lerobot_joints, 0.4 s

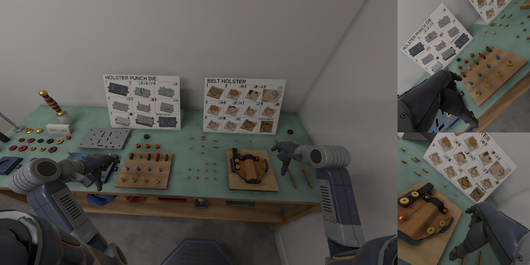R joints 78 31 -67 108 34 -80 -2, 465 -318 97, 0 0 -100, 100 6 0, 71, tips 15 -12 123, 15 105 124, 7 43 74, -10 40 66, -21 39 60. L joints 69 12 -23 118 36 -103 -41, 361 370 109, 0 0 -100, -98 18 0, 71, tips 15 12 123, 15 -105 124, 6 -43 74, -10 -40 66, -22 -39 60. Torso joints 613. Base. Head 3 48. Camera 111 4 652, 67 3 -74, 5 -100 0
{"right_j1.pos": 78.1, "right_j2.pos": 31.1, "right_j3.pos": -67.0, "right_j4.pos": 108.1, "right_j5.pos": 33.7, "right_j6.pos": -80.1, "right_j7.pos": -1.7, "right_grip.pos": 74, "right_thumb_x.pos": 15.0, "right_thumb_y.pos": -12.3, "right_thumb_z.pos": 122.9, "right_index_x.pos": 15.1, "right_index_y.pos": 105.0, "right_index_z.pos": 123.9, "right_middle_x.pos": 6.6, "right_middle_y.pos": 43.4, "right_middle_z.pos": 73.8, "right_ring_x.pos": -9.6, "right_ring_y.pos": 39.8, "right_ring_z.pos": 66.4, "right_little_x.pos": -21.3, "right_little_y.pos": 39.2, "right_little_z.pos": 59.6, "left_j1.pos": 69.4, "left_j2.pos": 11.6, "left_j3.pos": -22.6, "left_j4.pos": 117.6, "left_j5.pos": 35.7, "left_j6.pos": -102.5, "left_j7.pos": -40.7, "left_grip.pos": 74, "left_thumb_x.pos": 15.2, "left_thumb_y.pos": 11.9, "left_thumb_z.pos": 122.8, "left_index_x.pos": 15.4, "left_index_y.pos": -105.3, "left_index_z.pos": 123.9, "left_middle_x.pos": 6.4, "left_middle_y.pos": -43.3, "left_middle_z.pos": 74.1, "left_ring_x.pos": -10.1, "left_ring_y.pos": -40.0, "left_ring_z.pos": 66.2, "left_little_x.pos": -21.6, "left_little_y.pos": -38.8, "left_little_z.pos": 59.7, "t1.pos": 612.6, "forward.pos": 0.0, "left.pos": 0.0, "turn_left.pos": 0.0, "pan.pos": 3.0, "tilt.pos": 48.0}

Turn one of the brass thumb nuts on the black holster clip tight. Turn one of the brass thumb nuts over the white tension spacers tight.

{"right_j1.pos": 77.5, "right_j2.pos": 32.1, "right_j3.pos": -66.4, "right_j4.pos": 108.7, "right_j5.pos": 34.2, "right_j6.pos": -81.0, "right_j7.pos": -0.9, "right_grip.pos": 75, "right_thumb_x.pos": 15.7, "right_thumb_y.pos": -11.9, "right_thumb_z.pos": 123.3, "right_index_x.pos": 15.0, "right_index_y.pos": 105.3, "right_index_z.pos": 123.5, "right_middle_x.pos": 6.6, "right_middle_y.pos": 43.5, "right_middle_z.pos": 73.5, "right_ring_x.pos": -9.7, "right_ring_y.pos": 39.8, "right_ring_z.pos": 66.5, "right_little_x.pos": -20.9, "right_little_y.pos": 39.1, "right_little_z.pos": 59.1, "left_j1.pos": 68.6, "left_j2.pos": 12.6, "left_j3.pos": -21.7, "left_j4.pos": 118.1, "left_j5.pos": 36.1, "left_j6.pos": -103.7, "left_j7.pos": -39.8, "left_grip.pos": 74, "left_thumb_x.pos": 16.1, "left_thumb_y.pos": 11.7, "left_thumb_z.pos": 123.2, "left_index_x.pos": 15.5, "left_index_y.pos": -105.3, "left_index_z.pos": 124.0, "left_middle_x.pos": 6.4, "left_middle_y.pos": -43.3, "left_middle_z.pos": 74.2, "left_ring_x.pos": -10.2, "left_ring_y.pos": -40.1, "left_ring_z.pos": 65.5, "left_little_x.pos": -21.4, "left_little_y.pos": -38.8, "left_little_z.pos": 59.7, "t1.pos": 600.5, "forward.pos": 0.0, "left.pos": -0.1, "turn_left.pos": 0.0, "pan.pos": 3.1, "tilt.pos": 48.0}
